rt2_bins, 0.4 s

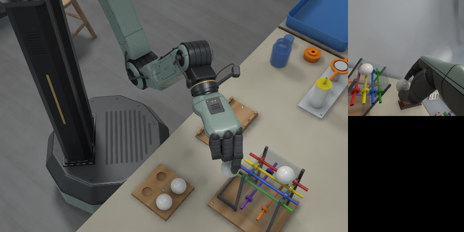R 388 -619 1020, 8 -48 -87, 19 -85 49, 21, tips 19 29 148, 20 85 150, 8 53 80, -13 50 71. Base. Camera 217 -1129 1903, 5 59 -80, 100 -9 -1

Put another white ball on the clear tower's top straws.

0 188 105 129 130 103 104 242 128 128 128 128 128 128 128 128 128 128 128 128 128 128 128
